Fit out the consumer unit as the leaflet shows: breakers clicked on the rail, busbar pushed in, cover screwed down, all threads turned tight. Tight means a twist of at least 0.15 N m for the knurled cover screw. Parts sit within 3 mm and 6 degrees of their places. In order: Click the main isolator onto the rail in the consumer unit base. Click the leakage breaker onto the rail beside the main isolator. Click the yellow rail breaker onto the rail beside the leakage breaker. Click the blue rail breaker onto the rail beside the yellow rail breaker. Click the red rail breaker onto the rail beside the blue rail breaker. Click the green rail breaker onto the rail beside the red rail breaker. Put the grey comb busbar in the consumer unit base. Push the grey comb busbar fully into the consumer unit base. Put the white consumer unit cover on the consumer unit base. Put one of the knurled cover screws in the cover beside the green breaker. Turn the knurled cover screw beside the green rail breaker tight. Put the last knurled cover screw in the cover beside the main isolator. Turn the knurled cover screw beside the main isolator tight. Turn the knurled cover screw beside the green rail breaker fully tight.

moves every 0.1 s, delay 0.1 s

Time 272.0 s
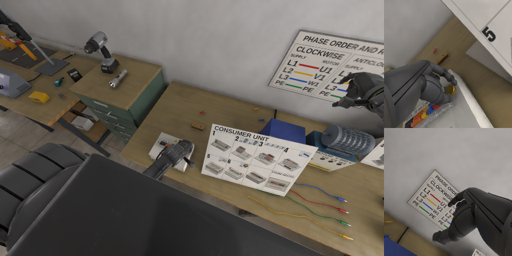C558 R613577331518589543534454582042t513502604i513577605m505537563r492534556l482533550e625556222 L493672323500600500461500408004t502473604i526451606m506462558r492465552l482466547e430622249 E522558

Lt512506500i488494500
Lt512503499i490498499
Lt507497499i494504499
Lt503489498i499511498
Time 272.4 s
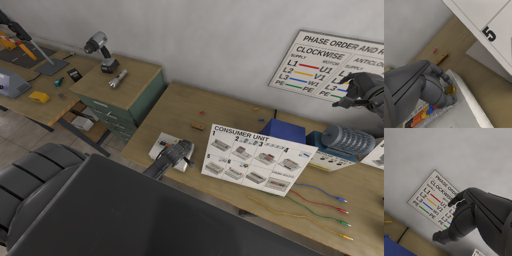C558 R613577331518589543534454582042t513502604i513577605m505537563r492534556l482533550e625556222 L493673323500600500461500408013t512479604i515444606m506462558r492465552l482466547e430622248 E522558

Lt501485497i502516497
Lt497487497i502516496
Lt497487496i503515495
Li503515494
